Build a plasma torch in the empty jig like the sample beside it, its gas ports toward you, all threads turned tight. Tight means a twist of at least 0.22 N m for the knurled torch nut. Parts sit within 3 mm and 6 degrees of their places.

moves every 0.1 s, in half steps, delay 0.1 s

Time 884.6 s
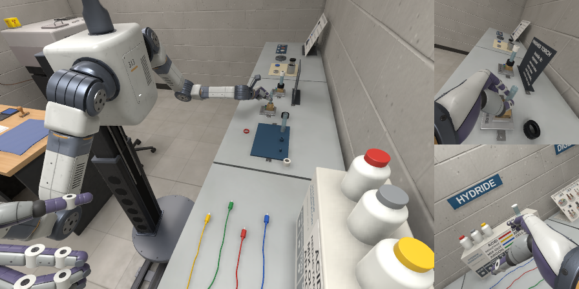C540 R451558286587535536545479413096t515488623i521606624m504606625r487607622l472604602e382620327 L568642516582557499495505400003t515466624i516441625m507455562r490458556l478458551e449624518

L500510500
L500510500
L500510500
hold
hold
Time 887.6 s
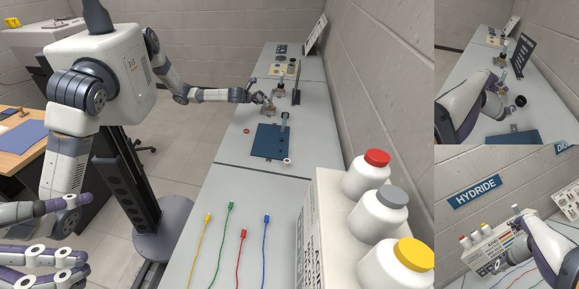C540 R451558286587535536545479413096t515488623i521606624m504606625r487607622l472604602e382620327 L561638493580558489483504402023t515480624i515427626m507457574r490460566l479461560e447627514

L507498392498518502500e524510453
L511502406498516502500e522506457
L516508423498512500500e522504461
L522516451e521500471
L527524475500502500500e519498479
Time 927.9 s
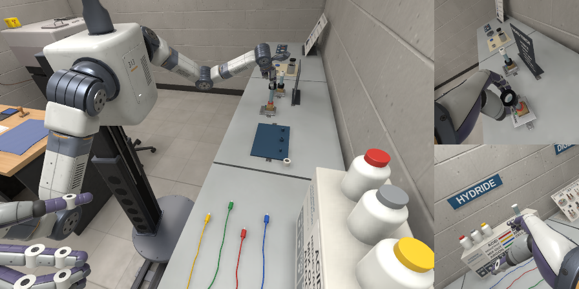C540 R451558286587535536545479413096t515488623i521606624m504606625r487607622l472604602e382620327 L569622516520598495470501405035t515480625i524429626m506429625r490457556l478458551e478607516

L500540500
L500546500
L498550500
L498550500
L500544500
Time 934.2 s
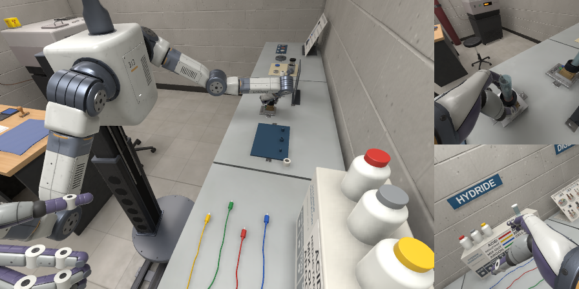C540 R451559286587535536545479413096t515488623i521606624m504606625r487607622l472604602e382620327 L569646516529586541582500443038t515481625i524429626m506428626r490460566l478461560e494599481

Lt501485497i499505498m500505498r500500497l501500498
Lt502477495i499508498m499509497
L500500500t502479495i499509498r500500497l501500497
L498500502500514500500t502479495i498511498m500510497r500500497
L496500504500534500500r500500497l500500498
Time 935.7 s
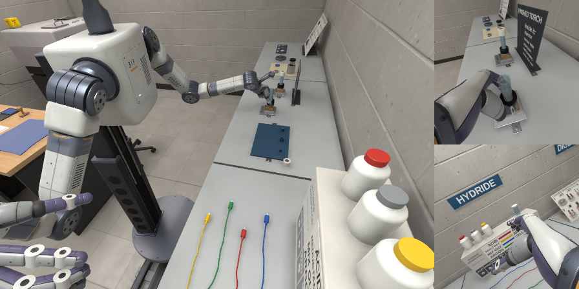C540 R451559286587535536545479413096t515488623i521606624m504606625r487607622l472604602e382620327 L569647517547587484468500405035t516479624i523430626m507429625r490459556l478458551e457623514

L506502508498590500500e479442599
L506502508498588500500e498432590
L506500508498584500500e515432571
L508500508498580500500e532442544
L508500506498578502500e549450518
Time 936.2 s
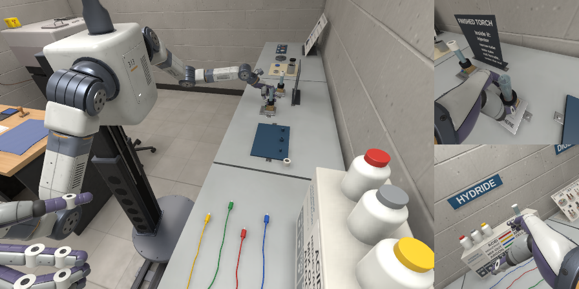C540 R451558286587535536545479413096t515488623i521606624m504606625r487607622l472604602e382620327 L569647517523587456411500454035t516479624i524430625m507429625r490457555l478458551e454610536

L508500506498578502500e568460493
L508500506498576500500t500488498i499507499m500506499
L508500504498564500500t500498500i500501500m500501500
L506500502498548500500t500502500i500498500m500498500
L502500502498526500500t500504500i500496500m500496500
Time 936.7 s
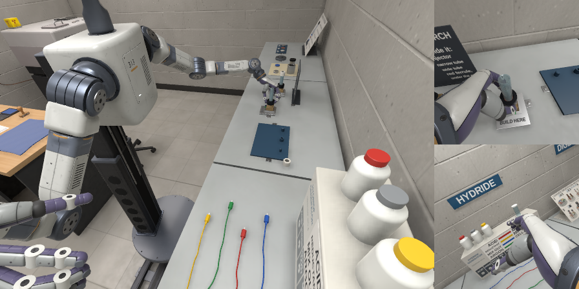C540 R451559286587535536545479413096t515488623i521606624m504606625r487607622l472604602e382620327 L570647517492587451401500516036t516480624i524429626m507428625r490457555l478458551e470600534

L500498502500500500500t499506500i500493500m500494500r500501501l500501501
L498498502500474500500t499504500i499493500m500495500r500501502l500500503
L496498504500452500500i499496500r500502506l500501503
L492500502500436500500i500499500r500501504l501502506
L492498500500428500500r500503504e422526532
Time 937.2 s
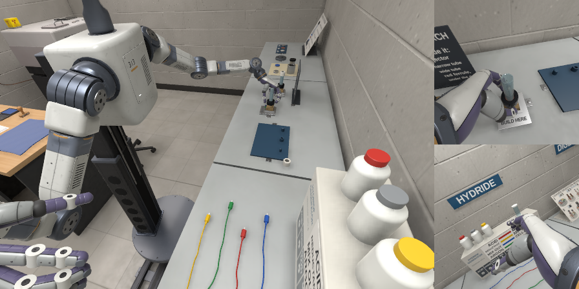C540 R451558286587535536545479413096t515488623i521606624m504606625r487607622l472604602e382620327 L570647518494587451401499511049t516485624i524421626m507422625r490458558l478459553e468601535

L492498496500428498500r500502504l500500503e435524519
L494498496498426498500l500500502e452530500
L494500494498424500500
L494502494498418500500r500499501
L496500496500410500500r500499501l501500501
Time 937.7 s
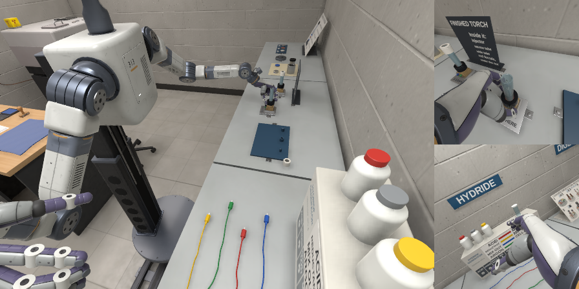C540 R451558286587535536545479413096t515488623i521606624m504606625r487607622l472604602e382620327 L569647517524587456413500450049t515486624i524421626m507421625r490461564l478461559e453608538

L496500496500404500500r500499501
L496500494500402500500r500499501
L498502492500400502500e560534387
L500502490500400502500e576512388
L501502488502400502500e589492390
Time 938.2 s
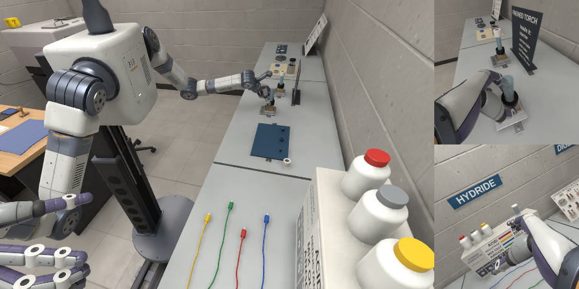C540 R451559286587535536545479413096t515488623i521606624m504606625r487607622l472604602e382620327 L568647517549586487476499403049t515486624i524421626m507421625r490460566l479461560e458622515

L503502488502400502500
L505500488500402504500
L505500488500404504500t500495500i500505500m500505500
L503500488500418502500
L502500490500438502500t500495500i500506500m500505500
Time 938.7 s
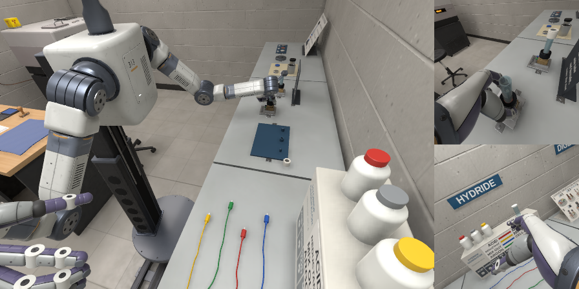C540 R451559286587535536545479413096t515488623i521606624m504606625r487607622l472604602e382620327 L569647517542586528557500417047t515485624i524422626m507422625r490460566l479461560e481614489

L500500494500466502500t500495500i500506500m500505500
L500498498i500506500m500505500
Lt500501500i500506500m499500500
L500500500498500500500t500495499i499502499m499502499
L500500500t501486497i499505498m500505498r500500498l500500498
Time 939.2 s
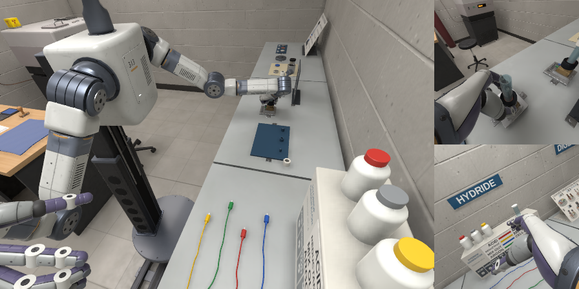C540 R451558286587535536545479413096t515488623i521606624m504606625r487607622l472604602e382620327 L569647516531586539578500437037t515482625i524430626m507428626r490460566l479461560e492603483

Lt502478495i499508498m500509497r500500497
Lt502479495i499509498m500509497l501500497
Lt501479495i499511498m500510497r500500497
Lr500500497l501500498
Ll500500498
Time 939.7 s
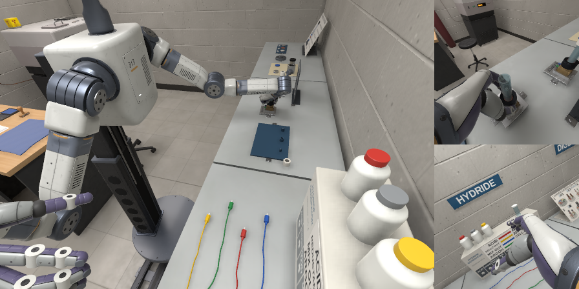C540 R451558286587535536545479413096t515488623i521606624m504606625r487607622l472604602e382620327 L569647516531587539578500437035t515479624i524430625m506428625r490460563l479461557e492603483

Lr500500497l500500498
hold
L500500502500510500500t502480495r500499497l500499498
L498500502500530500500
L496500506500554500500
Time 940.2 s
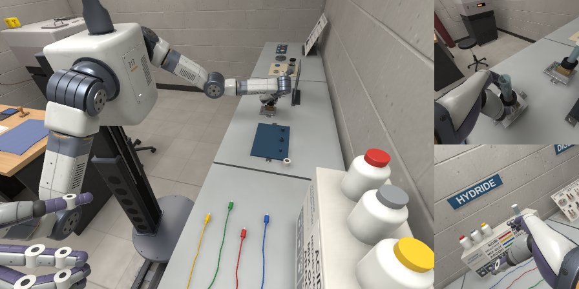C540 R451559286587535536545479413096t515488623i521606624m504606625r487607622l472604602e382620327 L569647516532587538576500435035t515479624i525431626m507429625r491460559l479460554e491604483

L494500508500574500500m499510497r499499499l500499498e411582562
L494500508500588498500e402574581
L496500510500594498500e399556593
L498500510500594500500r500499499e407534598
L500500510502594500500e415514602
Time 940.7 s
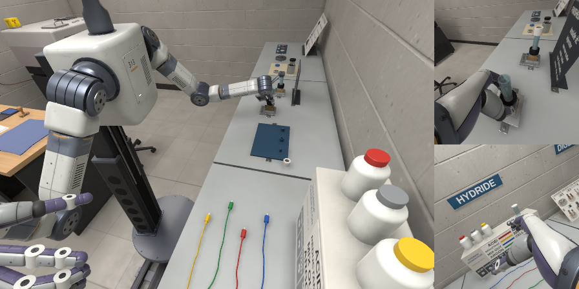C540 R451558286587535536545479413096t515488623i521606624m504606625r487607622l472604602e382620327 L569647517549587512524500403035t516480624i524431626m506429625r490458557l478459551e470621499

L502500508500596500500e425496606
L502500510500596498500e437478609
L502498508498582498500e455468594
L502498506498558500500e475470567
L504500504498540500500
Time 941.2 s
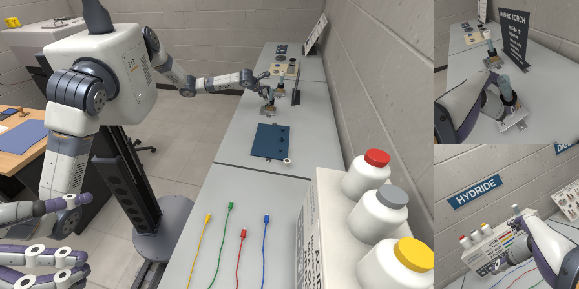C540 R451558286587535536545479413096t515488623i521606624m504606625r487607622l472604602e382620327 L569647517543587475448501415034t516479624i525431626m506429625r490458556l478459551e454619524

L504500504498532500500
L502500504498530500500
L500500504500530500500
L502500504500540500500
L504500504498558502500
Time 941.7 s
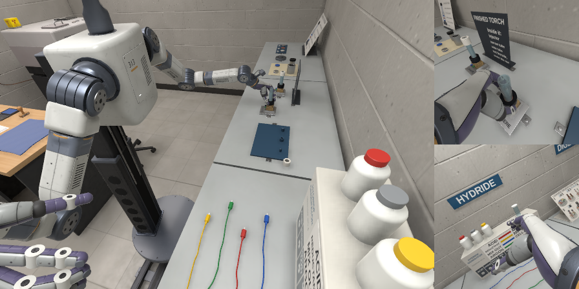C540 R451558286587535536545479413096t515488623i521606624m504606625r487607622l472604602e382620327 L569647517533587462424500435034t516479624i525431626m506429625r490458556l478459551e452613533

L506500506498572502500
L506500506500576500500
L506500506500574500500i498510497
L506500504500568500500t500491499i499505499m500504499
L506500502498562500500t500501500i501500500m500499500
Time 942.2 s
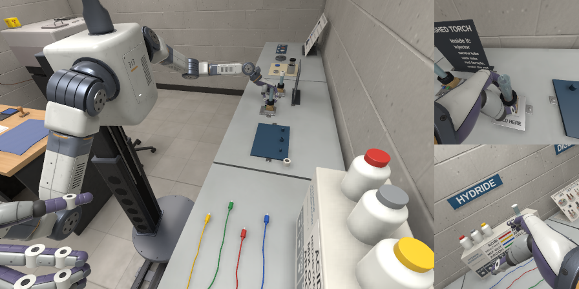C540 R451558286587535536545479413096t515488623i521606624m504606625r487607622l472604602e382620327 L569647517507587451401500487034t516479624i525430626m506429625r490458556l478459551e460602540

L504500500498544500500t500502500i500498500m500498500
Lt500504500i500496500m500496500
L498500500500494500500t499506500i499491500m500493500r500501502l500501501
L496498502500468500500m500495500r500501504l500501503
L494500502500448502500t499502500i499496500l501503504
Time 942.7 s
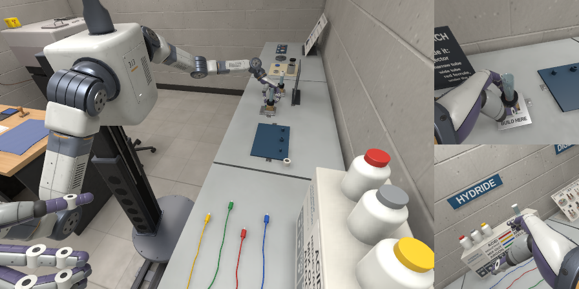C540 R452559286586535536545479413096t515488623i521606624m504606625r487607622l472604602e382620327 L570647517493586450401500515044t516484624i525425626m506424625r490458557l478459551e469600535

L492500498500434502500t499499500r500501506l501501505e431536515
L492500496500426500500e436548497
L492500496500420498500r500501505l500500503e447554479
L494498496500420498500r500500502
L494500494500416500500r500500502l500500502
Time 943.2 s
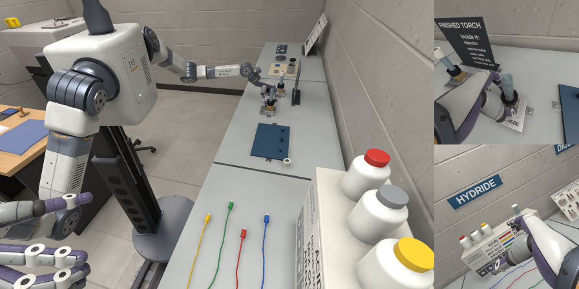C540 R451558286587535536545479413096t515488623i521606624m504606625r487607622l472604602e382620327 L569647517520587454408500461049t515485624i524421626m506421625r490460564l479461558e454608537

L496500496500410500500
L496500494500406500500
L498500492500404500500
L498500490500404502500e560526389
L498504490500406502500e573506395
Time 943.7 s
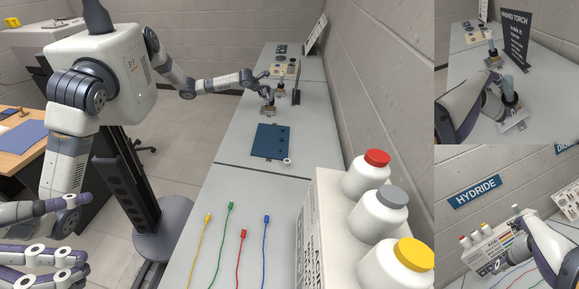C540 R451558286587535536545479413096t515488623i521606624m504606625r487607622l472604602e382620327 L568646517547586481462500408049t515485624i524421626m506421625r490460566l478461559e455623516

L500502490500404502500e583488398
L503504488500406502500t500496500i500504500m500503500e593468406
L503500486500418502500t500499500i500505500m500505500e588454428
L502500490502436502500i500506500m500505500
L502500494500460502500t500501500i500506500m500505500
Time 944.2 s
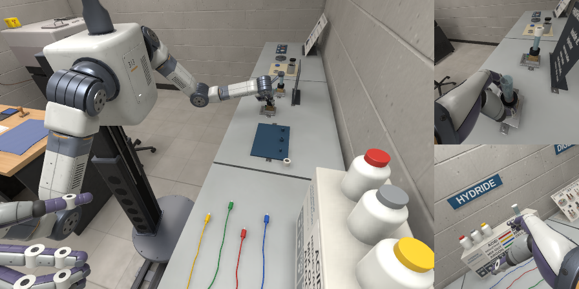C540 R451559286587535536545479413096t515488623i521606624m504606625r487607622l472604602e382620327 L568647517547586519538499408044t515484624i524424626m506424625r490460566l478461559e474619494

L500500498t500501500i500506500m500505500
L500500500500496502500i500506500m500505500
Li500507500m500505500
Li500502500m500505500
L500500498t501492499i500504499m500502499r500500499
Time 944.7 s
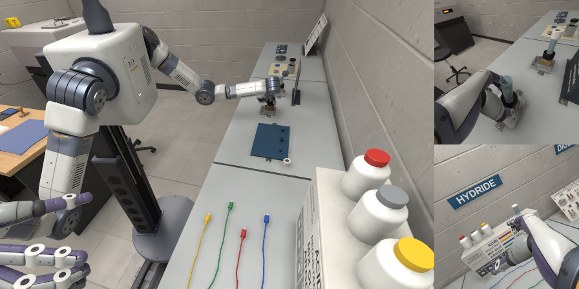C540 R451558286587535536545479413096t515488623i521606624m504606625r487607622l472604602e382620327 L568647517542586527554500416039t515485624i524432626m506431625r490460566l478461559e480615489

Lt501483498i499507498m500505498r500500497l500500498
L500500498500508500500t502477496i498511497m500508497l501500497
L500500500500524500500m500509497r500500497
L498500504500546500500t501478495i498513496m500511496r500500497l501499497
L498500508498566500500r500500497
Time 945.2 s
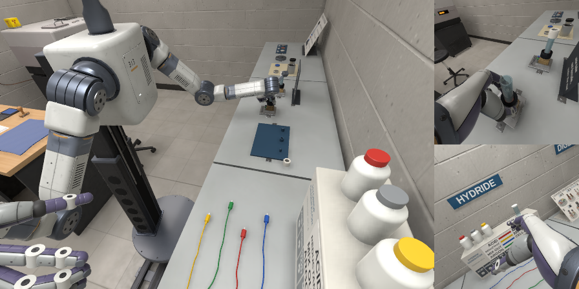C540 R451559286587535536545479413096t515488623i521606624m504606625r487607622l472604602e382620327 L569647516544587525548501412035t515482624i524432626m506432625r490460563l479461557e478616491

L498500508500580500500r500500497l500500498e420536582
L500500510500588500500r500500497l500500498e419522596
L500500508500580498500e431508591
L500500504500558498500r500499498l500499498
L502500502500540500500
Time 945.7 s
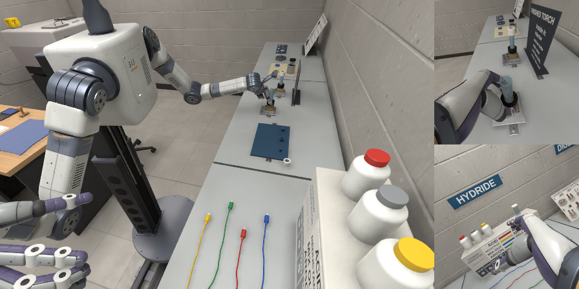C540 R451558286587535536545479413096t515488623i521606624m504606625r487607622l472604602e382620327 L569647517549587493485501401035t515482624i524433626m507432625r490460559l479460553e461623510

L502500502498532500500
L502500502498530500500r499499499l500499499
L500500502500528500500
L500500504500536500500
L504500504500558500500r500499499
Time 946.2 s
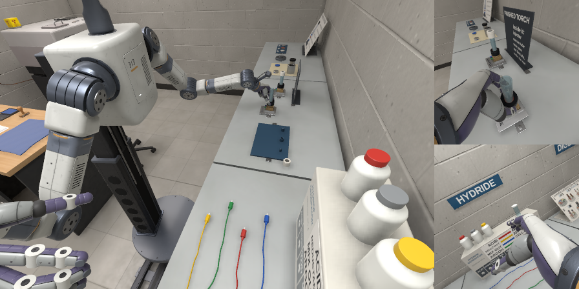C540 R451558286587535536545479413096t515488623i521606624m504606625r487607622l472604602e382620327 L569647517545587479456501410035t515482624i524433626m507432625r490459557l478458552e455621519

L506502504498578500500
L506502504498586500500
L504502506498584500500
L506502506500580500500
L506502504500576500500
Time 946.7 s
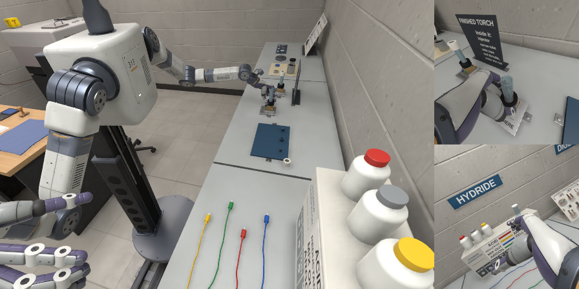C540 R451558286587535536545479413096t515488623i521606624m504606625r487607622l472604602e382620327 L569647517524587456412500453035t515482624i524432626m507432625r490458556l478458551e454609536

L506500504500576502500
L508500502500578502500t500481496i499512497m499510497r500499499
L506500500500572500500t500491499i500505499m500504499
L504500498498562500500t500501500i500499500m500499500r500501500
L502500498498540500500t500503500i499497500m500497500r500501500
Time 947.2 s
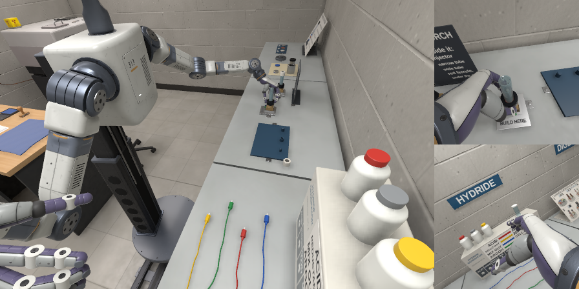C540 R451559286587535536545479413096t515488623i521606624m504606625r487607622l472604602e382620327 L570647517492587451401500516035t515482624i524432626m507432625r490457556l478458551e470600534

L500500498500518500500t500504500i499496500m500496500
L498500502502492500500t500506500i499489500m500490500r500500503l500501501
L494500504502468500500t500502500i500491499m500492500r500501504l500501503
L492502506500444500500t499499500i500495500r500501507l500501503
L490500502500428500500l501502504
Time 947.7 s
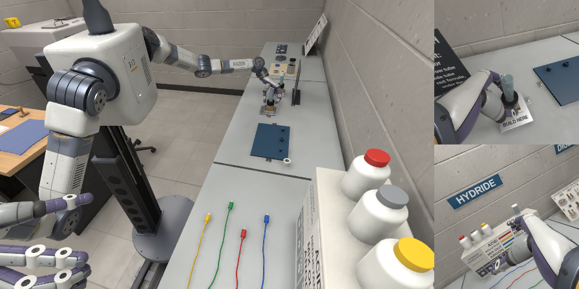C540 R451559286586535536545479413096t515488623i521606624m504606625r487607622l472604602e382620327 L570647517488587452403500524051t516488624i523421626m507422625r490459559l478459553e474598532

L490500496500422500500i500501500r500501504l501501505e413542524
L492498494498422498500t500499500r500500502e430550497
L494498494498420498500r500500502l500500502e449554477
L496498496498416500500l500500501
L494502496500412500500
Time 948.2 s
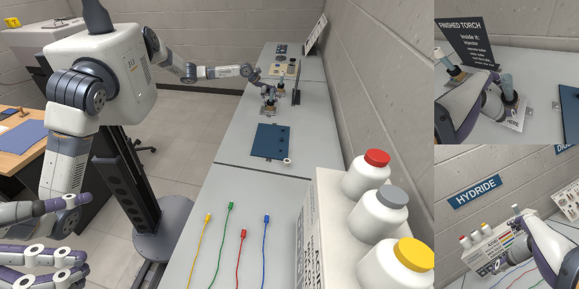C540 R451558286587535536545479413096t515488623i521606624m504606625r487607622l472604602e382620327 L569647517520587454408500460050t515486624i523421625m507421625r490460565l479461559e454609536

L496500496500412500500r500500501
L496500494500410500500
L498500492500410500500
L498502490500408502500
L498502490500410502500
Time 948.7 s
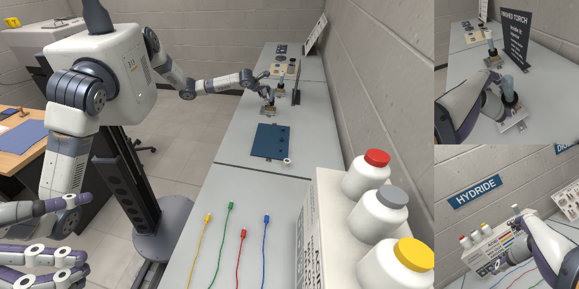C540 R451558286587535536545479413096t515488623i521606624m504606625r487607622l472604602e382620327 L569647517547586480461500408049t515486624i523421625m507421625r490460566l479461559e455623516

L501502488500410502500e577488404
L501504488500410502500e588468418
L505502488500410504500e598450425
L505500488500410504500e604432425
L505498488500416502500t500495500i500505500m500505500
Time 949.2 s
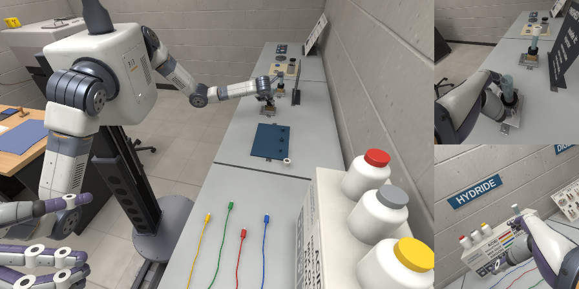C540 R451559286587535536545479413096t515488623i521606624m504606625r487607622l472604602e382620327 L568647517548586518537499407049t515486624i523421625m507421625r490460566l479461559e473620493

L504498490500432502500
L502500494500452502500t500495500i500505500m500505500
L500498498500474502500t500496500i500505500m500505500
Lt500496500i500505500m500505500
Lt500501500i500505500m500505500
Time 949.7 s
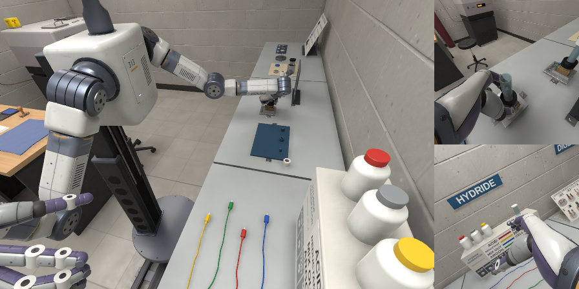C540 R451559286587535536545479413096t515488623i521606624m504606625r487607622l472604602e382620327 L569647516531586539578500438039t515481625i523427626m507427625r490460566l479461559e492602482

Lt501496499i500502499m500502499
Lt501487498i500504499m499504498r500500498l500500499
L500500498500502500500t502479495i499507498m499507497r500500497l501500497
L500500500500516500500t502478495i499509498m499509497
L498500504500534500500t502479495i499511498m500510497r500500497l501499497
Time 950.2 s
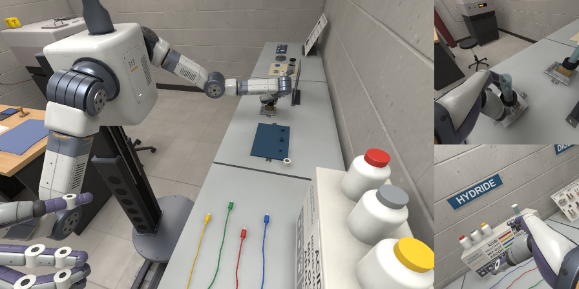C540 R451559286587535536545479413096t515488623i521606624m504606625r487607622l472604602e382620327 L569647516531587539578500438036t515480624i524429625m506429625r490460564l479461558e492602482

L496500508500558498500r500500497
L496500508500576498500r500500497l500500498
L494500508500586500500t501479495r500500497l500500498e402574575
L496500510500588500500e408552586
L500500510500590500500t500479495r500499497l500499498e411534592
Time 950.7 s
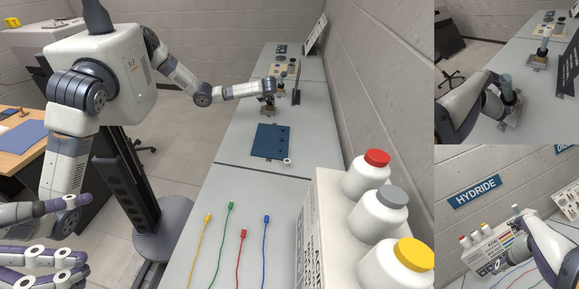C540 R451559286587535536545479413096t515488623i521606624m504606625r487607622l472604602e382620327 L569647516546587519538500407035t516480624i524430626m506430625r490460560l479460554e474619492

L500500510500588498500e421518594
L502500510500588498500e429502599
L504500510500588500500r499499499l500499499e441484603
L504500510498588500500
L506500508498590500500
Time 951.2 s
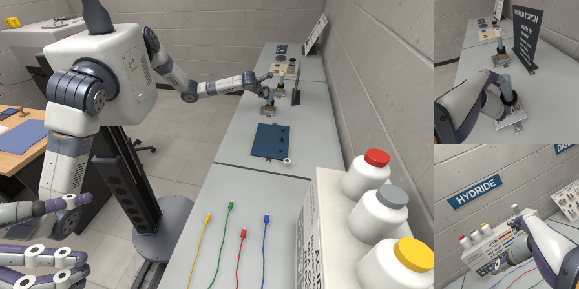C540 R451558286587535536545479413096t515488623i521606624m504606625r487607622l472604602e382620327 L569647517546587482462501407035t516480624i524430626m506430625r490459557l479459552e456623516

L506500508498588500500r500499499l500500499
L506500506498586500500
L508500506498582500500
L508500508498578500500
L508500508498576500500
